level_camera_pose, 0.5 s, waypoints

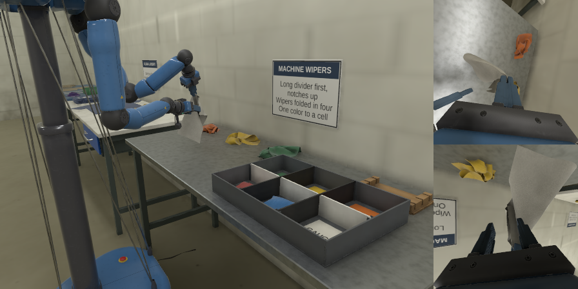R -131 291 1596, 48 28 84, -87 25 41, 48. L -133 213 1678, 9 83 55, 73 -43 54, 2. Base. Camera 512, -1 29 96, 100 5 0
R467573649548528584413525541048 L467553670509583555573457554002 B500500500

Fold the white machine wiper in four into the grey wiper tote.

R470575655548528584413525541030 L467553670509583555573457554000
